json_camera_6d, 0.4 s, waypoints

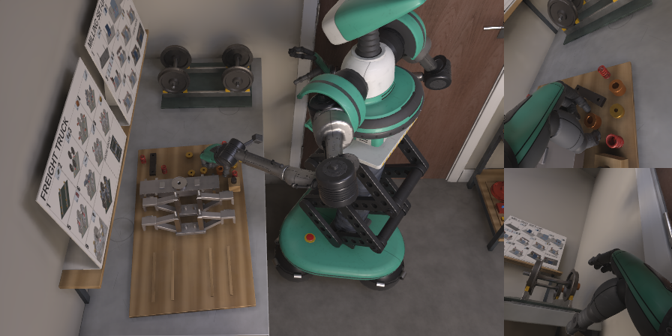R 159 -373 1860, -98 20 4, -18 -77 -61, 96, tips 15 -12 123, 21 106 124, 4 106 125, -13 107 122, -28 104 102. L -102 1 1598, 1 61 79, 58 65 -50, 22, tips 15 -22 124, 15 -73 125, 6 -44 74, -10 -40 66, -21 -39 60. Base. Camera 1299, -1 -61 -79
{"right": {"position": [0.159, -0.373, 1.860], "rotation": [0.095, 0.602, -0.793, -0.183, -0.772, -0.609], "gripper": 0.096, "thumb": [0.015, -0.012, 0.123], "index": [0.021, 0.106, 0.124], "middle": [0.004, 0.106, 0.125], "ring": [-0.013, 0.107, 0.122], "little": [-0.028, 0.104, 0.102]}, "left": {"position": [-0.102, 0.001, 1.598], "rotation": [0.817, -0.462, 0.346, 0.577, 0.646, -0.500], "gripper": 0.022, "thumb": [0.015, -0.022, 0.124], "index": [0.015, -0.073, 0.125], "middle": [0.006, -0.044, 0.074], "ring": [-0.010, -0.040, 0.066], "little": [-0.021, -0.039, 0.060]}, "base": [0.000, 0.000, 0.000]}

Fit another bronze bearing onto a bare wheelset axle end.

{"right": {"position": [0.159, -0.373, 1.860], "rotation": [0.095, 0.603, -0.792, -0.185, -0.772, -0.609], "gripper": 0.096, "thumb": [0.015, -0.012, 0.123], "index": [0.021, 0.106, 0.124], "middle": [0.004, 0.106, 0.125], "ring": [-0.013, 0.107, 0.122], "little": [-0.028, 0.104, 0.102]}, "left": {"position": [-0.102, 0.002, 1.598], "rotation": [0.816, -0.462, 0.347, 0.577, 0.646, -0.500], "gripper": 0.015, "thumb": [0.015, -0.027, 0.124], "index": [0.015, -0.069, 0.125], "middle": [0.006, -0.044, 0.074], "ring": [-0.010, -0.041, 0.066], "little": [-0.021, -0.039, 0.060]}, "base": [0.000, 0.000, 0.000]}
